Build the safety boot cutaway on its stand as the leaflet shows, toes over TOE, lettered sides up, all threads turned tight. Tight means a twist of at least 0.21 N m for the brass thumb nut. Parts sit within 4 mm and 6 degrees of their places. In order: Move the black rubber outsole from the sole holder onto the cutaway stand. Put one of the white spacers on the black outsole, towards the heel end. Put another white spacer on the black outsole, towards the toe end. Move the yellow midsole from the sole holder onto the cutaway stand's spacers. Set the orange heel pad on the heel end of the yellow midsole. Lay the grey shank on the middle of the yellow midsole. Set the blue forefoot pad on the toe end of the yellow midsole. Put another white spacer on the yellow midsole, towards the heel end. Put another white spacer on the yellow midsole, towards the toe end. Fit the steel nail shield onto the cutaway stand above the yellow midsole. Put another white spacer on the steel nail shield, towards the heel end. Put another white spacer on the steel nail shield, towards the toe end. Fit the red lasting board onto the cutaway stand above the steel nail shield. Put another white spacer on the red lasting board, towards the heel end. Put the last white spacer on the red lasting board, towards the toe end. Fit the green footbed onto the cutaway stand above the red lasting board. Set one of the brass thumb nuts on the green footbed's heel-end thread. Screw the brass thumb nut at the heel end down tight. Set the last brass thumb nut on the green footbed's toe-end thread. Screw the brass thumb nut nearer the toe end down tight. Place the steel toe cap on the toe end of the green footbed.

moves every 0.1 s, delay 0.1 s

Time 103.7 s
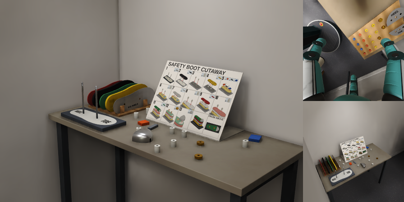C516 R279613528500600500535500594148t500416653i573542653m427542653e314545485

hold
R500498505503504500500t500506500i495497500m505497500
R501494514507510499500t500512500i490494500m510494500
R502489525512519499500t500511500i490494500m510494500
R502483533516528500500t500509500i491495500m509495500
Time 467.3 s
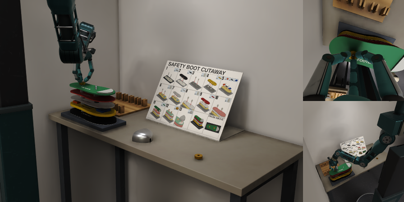C516 R424603708500600499543499410014t500484652i513507652m487508652e429558629

R499507500501516501500i502501502m499500502
Ri502501502
hold
R500506500500497500500
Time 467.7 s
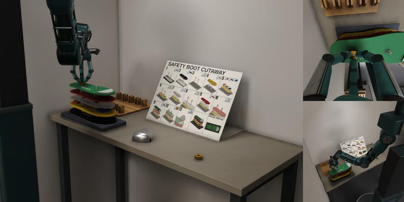C516 R423603708500600500521500402014t500484652i513508652m487507652e427559626

R500502500500478500500m498501502
R500498500500456500500
R501497501500444500500
R501498502501441501500i502501501m500500499
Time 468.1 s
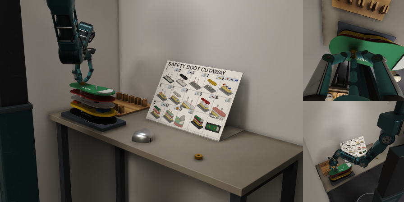C516 R423602707500600499549499413015t500484652i514508653m486508654e429559628

R501499501501441501500i500500499
R500499500501440501500i499499499
R500499501500440500500
R499500501500444500500
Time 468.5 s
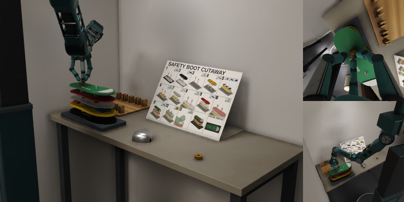C516 R424602707500600500597500478016t500484652i514508653m486508653e433552638

R499505501500464500500
R500509500500489501500
R500508499500521500500
R500507500500545500500
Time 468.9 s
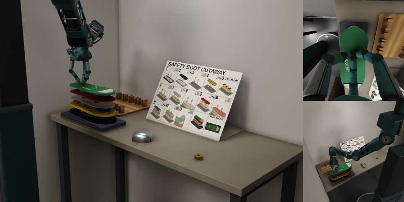C516 R424603708500600500596500527015t500484652i514508653m487507651e433545647

R499507500500558500500
R499507500500561501500m498501502
R499507500500561501500
R499507500500561501500m497502503
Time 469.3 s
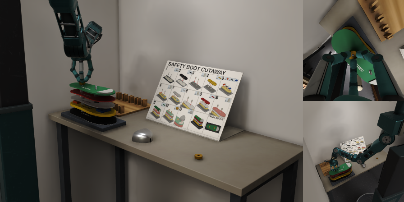C516 R424603707500600500592499461014t500484652i514508652m488507651e432554636

R499507500500561500500t500501501
R499506501501554500500
R499501501501515500500m496502503
R499497501501472500500m496502503
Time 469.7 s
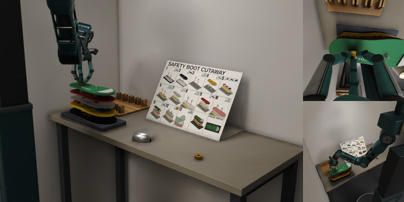C516 R423603707500600500531500405014t500485653i514508653m488507651e428559627

R500497501501447500500
R501497501501441500500m499500500
R501498500501440500500m501499499
R500498501501440501500
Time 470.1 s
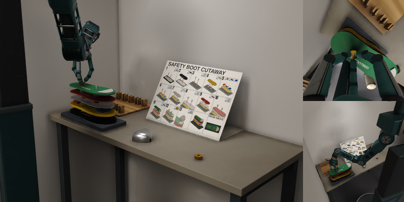C516 R423602707500600500586499449016t500485653i514508653m485509654e431556632

R500499501500441501500t500499499m501499499
R500501501500445500500
R500505501500464500500
R500509500500489500500
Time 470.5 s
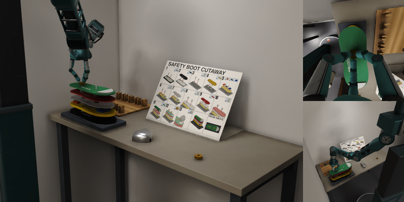C516 R423602708500600500597500525016t500484652i514508653m486508653e434547645

R500508500500521500500
R500508500500545500500
R499507500500558500500
R499507500500561500500t500502499i496498498m501500500
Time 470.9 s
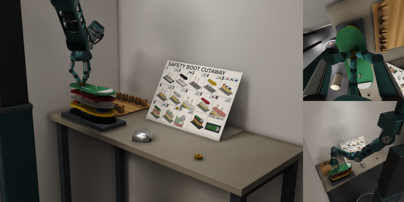C516 R424603707500600500600500501015t500484652i514508653m487507651e434549643

R498507501500561500500t500506498i492495496m504497498
R499507501501561501500t500509496i488493494m508495496
R499506500501561501500t500509496i487492493m510494495
R499505500501553500500
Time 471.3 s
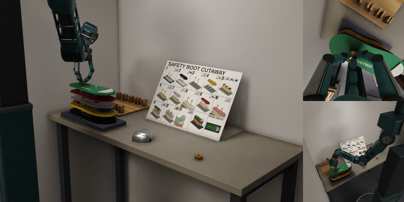C516 R424603707500600500560500420009t500485651i513508652m493504648e431557631

R499501501500514500500t500507497i489493494m502499499
R499496501500472500500t500506497i490494495m498501501
R499495501500447501500t500505498i491495496m496502503
R499496500501441501500t500504498i494496497m495503503
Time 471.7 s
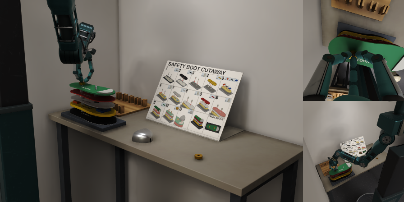C516 R424603707500600499557499418006t500486652i513508652m496502647e429559628

R499497500501440501500t500501500
R499498500501441500500t500495502i505503502m493504504
R500499501501441500500
R500501501500444501500
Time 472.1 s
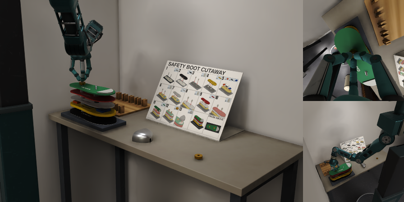C516 R423602707500600500599500488008t500486651i510506651m489506651e433552638

R501505501499464501500t500499501
R500509500500489500500
R500508499500521500500
R500508499500545500500
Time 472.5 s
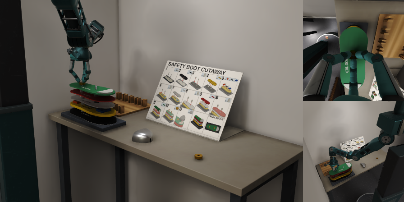C516 R423603708500600501596500527014t500484652i513508652m487507651e433545647

R500508499499558500500m499501501
R500508499499561500500
R500507499499561501500i501501502m498501502
R500507498500561501500
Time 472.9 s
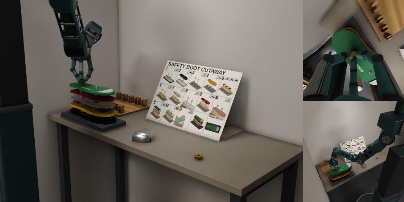C516 R424603708501600500592499461014t500484653i513508651m487508651e432554636

R499507498500561500500
R499507499501554500500i502501502m498501502
R499502499501515501500
R499498499500472501500i502501502
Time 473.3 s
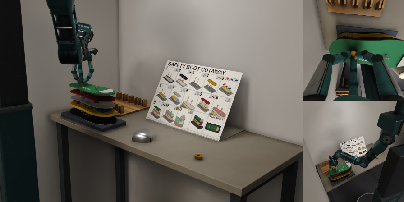C516 R424603708500600500531500405014t500484653i513507652m487507652e428559627

R500498500500447500500i502501502
R501498502501441500500i502501501
R500499501501440501500i500500499m501500499
R500498500501440501500
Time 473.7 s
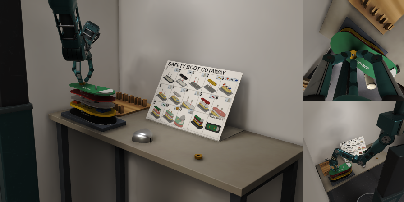C516 R423603707501600499580499440017t500484653i515509654m485508654e431556632

R500499500500441501500i499499499
R500500501500445500500
R499505501500464500500
R500509501500489500500
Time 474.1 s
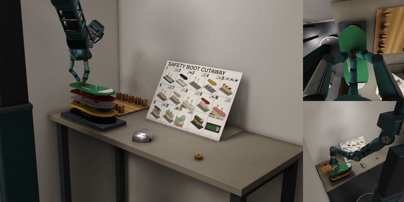C516 R423602707500600500598500517015t500484653i514508653m486508653e434547645

R500508500500520500500
R500507498499545500500
R500507498499558501500
R500507498499561501500i502501502m502499500
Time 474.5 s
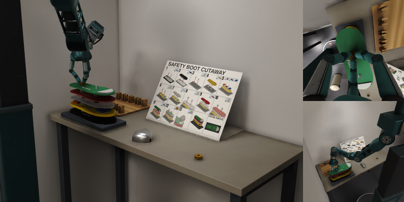C516 R424603708500600501600500491015t500484653i512507651m485508653e433549643

R499507498499561501500
R499507498499561501500i503502502
R498508498500561501500
R498507499500557500500m502499499
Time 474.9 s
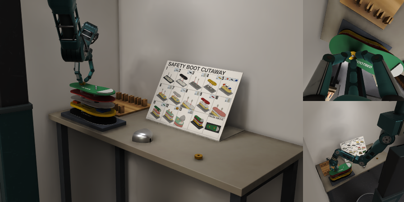C516 R424603708500600500560500420015t500484653i513507651m485508653e431557631

R498507500501538500500i503502503
Rm502499499
R499507500501504501500i503502503
hold
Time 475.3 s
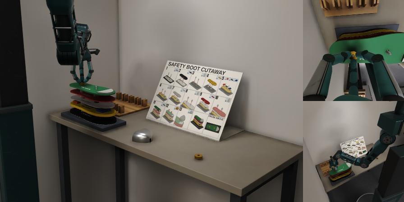C516 R424603708501600500521500402015t500484652i513508652m486508653e427559626

R499506500500497501500
R499502500499478501500i504502503
R499498500499456501500
R500497501500444501500i504502503
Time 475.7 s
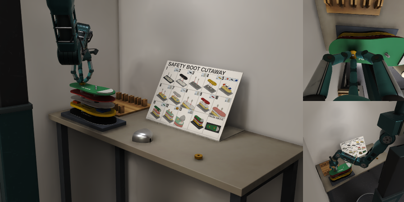C516 R423603707500600499540499408014t500484653i513508652m487508652e428559627

R500497502501441501500i501500501m499500501
R501498501501440501500i498499499
R500499500501440501500i497498498
R500500501500441501500i498499498
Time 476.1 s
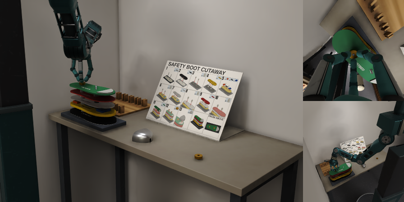C516 R423602707500600500595500468016t500484653i515509654m486508653e432554635

R499501501500444500500
R500505501500464500500
R500509500500489500500
R501508500500521500500
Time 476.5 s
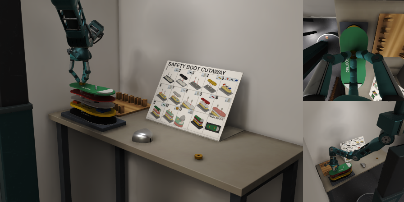C516 R423603708500600500596500530015t500484653i514508652m486508652e433546647

R501508500500545500500
R500508500500558500500
R500508500500561501500m499501501
R500508500500561501500
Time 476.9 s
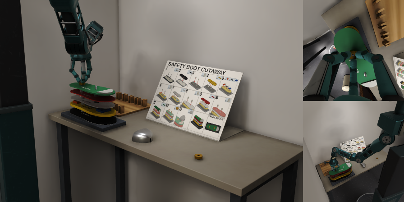C516 R424603708501600500596499471014t500484653i513508652m487507652e433551639

R499508500500561501500i501501501m498501501
R499508500500562500500
R499507500501554500500i502501502
R499502500501514500500m498501502
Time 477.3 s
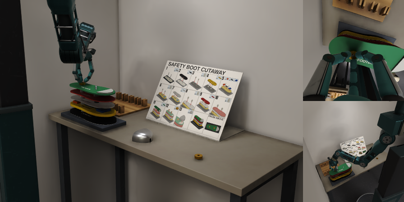C516 R424603708500600499551499414014t500484653i513507651m487508651e429558629

R499498500500472500500
R500497501500447500500i502501502
R501498502501441501500m501500500
R501499501501440501500i500500499m501499499
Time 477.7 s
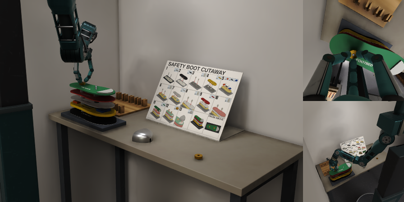C516 R423603707501600499573499432017t500484653i515508654m485509653e430558630

R500499500501441501500
R500499500500441501500
R500500501500444501500
R500505501500464501500
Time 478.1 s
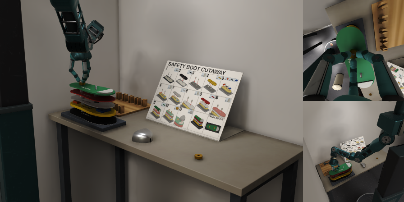C516 R423602707500600500600500498015t500484653i514508652m486508652e433550642

R500509500500489500500
R500508500500521500500
R499507500500545500500i499500500
R499507500500558500500m499501502
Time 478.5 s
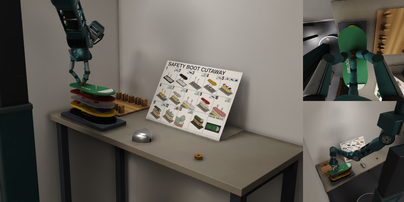C516 R424603708500600500599500511015t500484653i514508652m487507651e434546646

R499507500500561500500
R499507500500561500500
R499507500500561500500m498501503
R499507500500561500500
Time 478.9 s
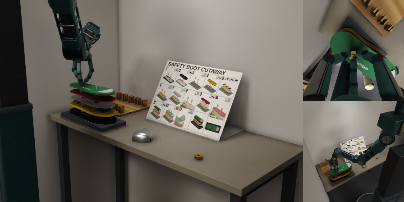C516 R424603707500600499575499434015t500484652i514508652m487507651e432556633

R499506501501554500500m497502503
R500502501502515500500
R500498501501472500500
R501497501501447500500m495503503
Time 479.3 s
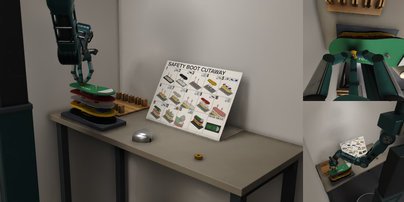C516 R423603707500600500534500406014t500484653i515508653m488507652e428559627

R501497502501441501500m498501501
R501498501501440501500m501500499
R500499501501440500500
R500500500501440500500
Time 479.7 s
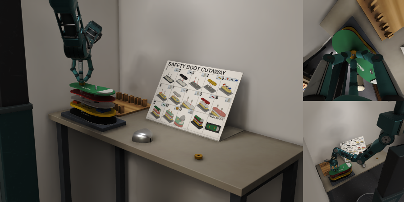C516 R424603708500600500591500458016t500484653i514508652m485509654e432554635

R499500501500444500500
R499504501499464500500
R500509500500489500500
R501509499500521500500
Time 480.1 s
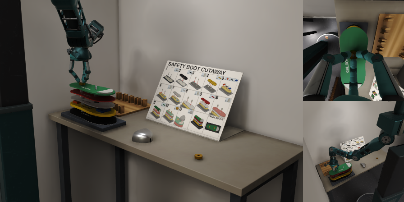C516 R423603708500600500595500530015t500484653i514508652m486508652e433545647

R500508500500545500500
R499507500500558501500
R499507500500561501500
R499507500500562500500
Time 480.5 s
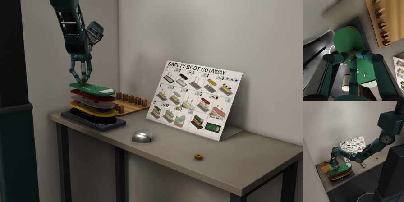C516 R424603707500600500596500471014t500484653i514508652m488507651e433551640

R499507500500562500500
R499507500501561500500m498501503
R499506501501553500500m497502503
R499502501501514500500
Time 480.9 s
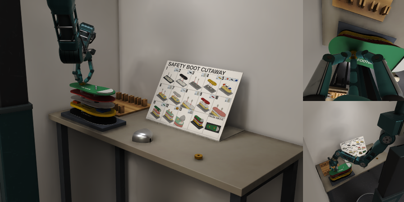C516 R423603707500600499543499410014t500484652i514508653m488507651e429558628

R500498501501472500500
R501497502501447500500m495503503
R501497502501441500500m497502502
R501498500501441501500m500500499
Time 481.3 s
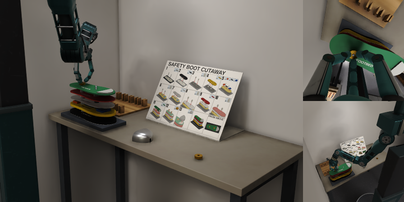C516 R423603707500600499566499425016t500484653i514508653m485509654e430558630

R500499500501441501500m502499498
R500500501500441500500
R499500501500444500500
R499505501500463500500
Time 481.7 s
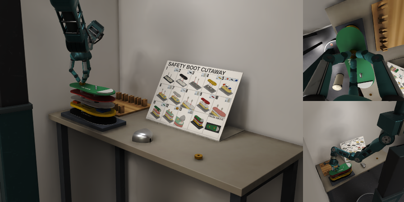C516 R423603707500600500600500498015t500484653i514508652m486508652e433550642

R500509500500489500500
R501508499500521500500
R500508500500545500500
R500507500500558501500m499501502
